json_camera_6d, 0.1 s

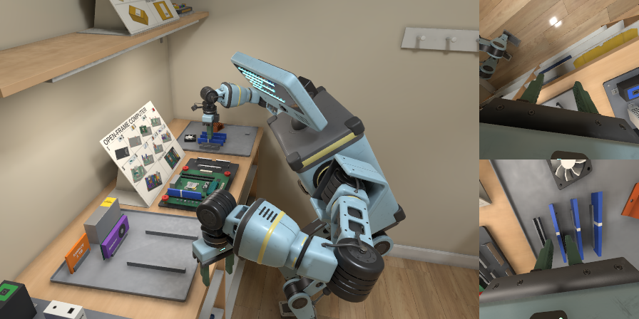R -147 -122 1672, -2 87 49, 17 -48 86, 24. L -56 292 846, -2 87 49, -82 27 -51, 58. Base. Camera 786, 2 -87 -50
{"right": {"position": [-0.147, -0.122, 1.672], "rotation": [-0.985, -0.101, 0.142, 0.173, -0.483, 0.859], "gripper": 0.024}, "left": {"position": [-0.056, 0.292, 0.846], "rotation": [0.573, 0.415, -0.706, -0.819, 0.267, -0.508], "gripper": 0.058}, "base": [0.000, 0.000, 0.000]}

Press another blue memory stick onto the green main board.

{"right": {"position": [-0.147, -0.121, 1.672], "rotation": [-0.985, -0.102, 0.142, 0.174, -0.484, 0.857], "gripper": 0.024}, "left": {"position": [-0.056, 0.292, 0.846], "rotation": [0.573, 0.415, -0.707, -0.819, 0.267, -0.508], "gripper": 0.058}, "base": [0.000, 0.000, 0.000]}
